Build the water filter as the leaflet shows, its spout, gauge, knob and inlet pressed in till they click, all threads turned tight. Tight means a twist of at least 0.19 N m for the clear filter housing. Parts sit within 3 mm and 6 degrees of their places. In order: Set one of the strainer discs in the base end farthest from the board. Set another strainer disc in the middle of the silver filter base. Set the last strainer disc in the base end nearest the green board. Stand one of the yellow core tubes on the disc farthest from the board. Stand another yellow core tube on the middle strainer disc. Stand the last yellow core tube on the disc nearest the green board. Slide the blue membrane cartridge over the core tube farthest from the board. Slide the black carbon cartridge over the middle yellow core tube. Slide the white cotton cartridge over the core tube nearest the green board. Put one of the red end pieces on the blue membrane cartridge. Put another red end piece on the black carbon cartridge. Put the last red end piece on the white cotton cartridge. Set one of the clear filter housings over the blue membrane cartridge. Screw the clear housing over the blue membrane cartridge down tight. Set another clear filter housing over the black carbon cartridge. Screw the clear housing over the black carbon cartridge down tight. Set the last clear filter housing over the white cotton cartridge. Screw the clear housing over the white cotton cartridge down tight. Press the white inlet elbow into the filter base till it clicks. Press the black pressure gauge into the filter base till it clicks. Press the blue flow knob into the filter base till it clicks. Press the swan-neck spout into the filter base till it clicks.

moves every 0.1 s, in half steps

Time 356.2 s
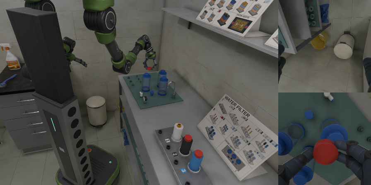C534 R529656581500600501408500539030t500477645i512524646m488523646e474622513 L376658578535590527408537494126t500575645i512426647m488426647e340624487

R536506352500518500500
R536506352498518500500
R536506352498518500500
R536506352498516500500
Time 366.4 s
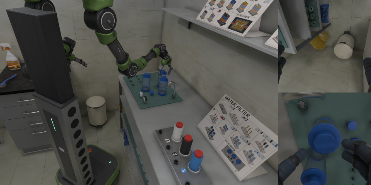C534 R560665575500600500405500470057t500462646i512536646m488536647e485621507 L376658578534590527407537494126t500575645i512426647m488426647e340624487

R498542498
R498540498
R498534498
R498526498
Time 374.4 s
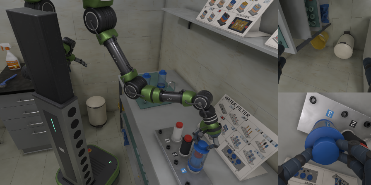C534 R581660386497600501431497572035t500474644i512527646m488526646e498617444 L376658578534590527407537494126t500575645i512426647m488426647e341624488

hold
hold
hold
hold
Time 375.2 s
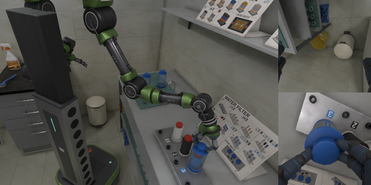C534 R581663386497600501430497571035t500474644i512527646m488526646e498617444 L376658578534590527407537494126t500575645i512426647m488426647e340624488

R498512500
R498510500
R498506502
hold
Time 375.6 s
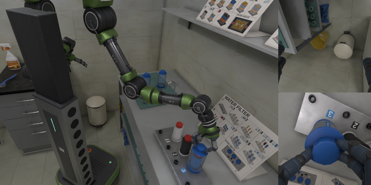C534 R581665386497600501430497571035t500474644i512527646m488526646e497618444 L376658578534590527407537494126t500575645i512426647m488426647e340624488

R498498500
hold
hold
R498498500500540500500
R496498498500582500500
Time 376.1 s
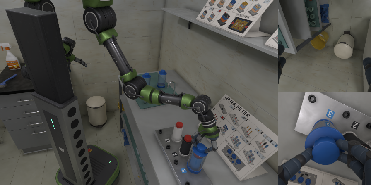C534 R581665386497600501433497574035t500474644i512527646m488526646e498618444 L376658578534590527407537494126t500575645i512426647m488426647e340624488

R496500498500616500500
R496500498498630500500
R496498500498636500500
R496498500498638500500
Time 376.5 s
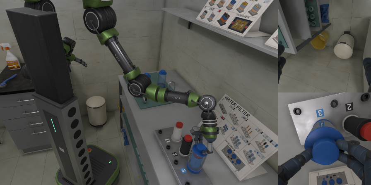C534 R581665386499600503491496600035t500474644i512526646m488526646e504613444 L376658578534590527407537494126t500575645i512426647m488426647e341624488

R496498500498638502500
R496498500498638502500
R496498500498638502500
R496498502498630502500
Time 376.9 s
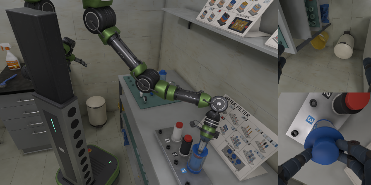C534 R580665386501600503562497579035t500474644i512526646m488525646e515603439 L376658578535590527408537494126t500575645i512426647m488426647e341624488

R496498502500596502500
hold
hold
R496498500500508500500
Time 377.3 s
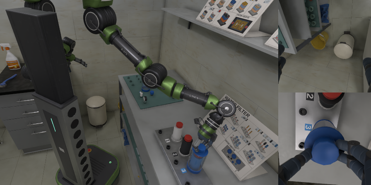C534 R580665386501600502588498548035t500474644i512526646m488525646e520594435 L376658578534590527407537494126t500575645i512426647m488426647e340624488

hold
hold
R498498502t500512497i500487496m500489497
Rt500504499i500496499m500496499
R498498502500498500500t500499500i500501500m500501500
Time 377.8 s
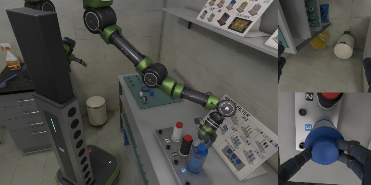C534 R580665386501600502588498547036t500473645i512526646m488525646e521593435 L376658578534590527407537494126t500575645i512426647m488426647e341624488

R498498502500492500500t500498500i500502500m500502500
R500500502500458500500t500497500i500503500m500503500
R500500504500420500500t500497500i500504500m500504500
R500500504500390498500t500497500i500503500
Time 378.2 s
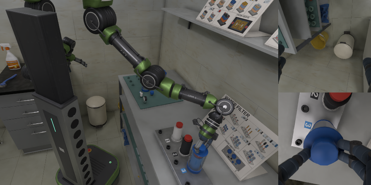C534 R581665386501600503579497561042t500470645i512529646m488529646e519597437 L376658578534590527407537494126t500575645i512426647m488426647e341624488

R498498502500374500500
R496496502498368500500
R496496500498364500500
R496498500498364500500m500501500
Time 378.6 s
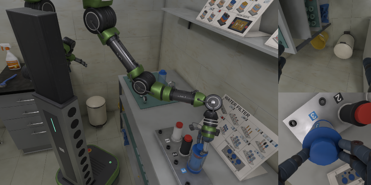C534 R581665387499600504512497599046t500468645i512531646m488531646e509610443 L376658578534590527407537494126t500575645i512426647m488426647e341624488

R496498498498364498500t500501500
R496498498498364498500m500501500
R496498498498372498500
R498498498498406498500t500499500
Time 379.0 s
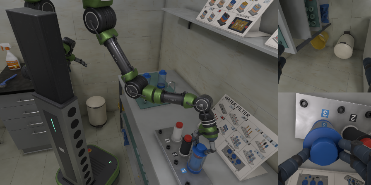C534 R580665387497600502444496582046t500468645i512531646m488531646e499617445 L376658578534590527407537494126t500575645i512426647m488426647e340624488

R498496498498446498500
Ri500501500
R498498500500492498500m500501500
hold
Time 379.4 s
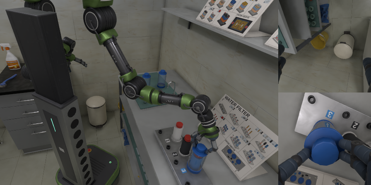C534 R580665387497600501431498572047t500468645i512532646m488532646e497618445 L376658578534590527407537494126t500575645i512426647m488426647e340624488

Rt500499501
R498498500
Rt500503501i500497501m500496501
Rt500505500i500496500m500496500
Rt500505500i500495500m500495500
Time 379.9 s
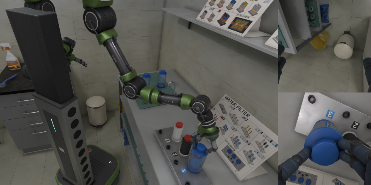C534 R580665386498600501431498572044t500469646i512530647m488530647e497618444 L376658578534590527407537494126t500575645i512426647m488426647e340624488

R498498502500502500500t500505500i500495500m500495500
Rt500504500i500495500m500495500
Rt500507498i500496499m500496499
R498498502500508500500t500514495i500491497m500491497
